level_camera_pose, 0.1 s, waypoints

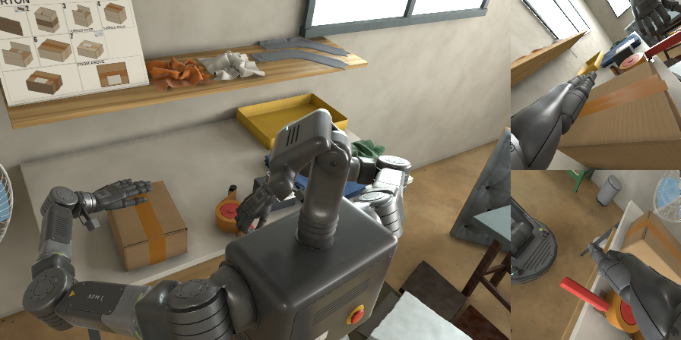R 111 909 933, 17 98 11, -85 20 -49, 0, tips 65 96 80, 23 80 105, 5 84 111, -13 78 106, -32 68 92. L -286 892 929, 28 91 32, -60 42 -68, 30, tips 56 -104 74, 27 -143 97, 4 -153 102, -17 -142 101, -40 -123 85. Base. Camera 1805, 6 60 80, 99 -10 0
R528727483517598511415520451000t500500500i500500500m500500500r500500500l500500500 L428723482528591532440542432030t500500500i500500500m500500500r500500500l500500500 B500500500

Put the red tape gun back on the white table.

R524727489503600502413504451000t500499500i500499500m500499500l500499500 L428723482529590531440543433030t499500500i500501501r500497496
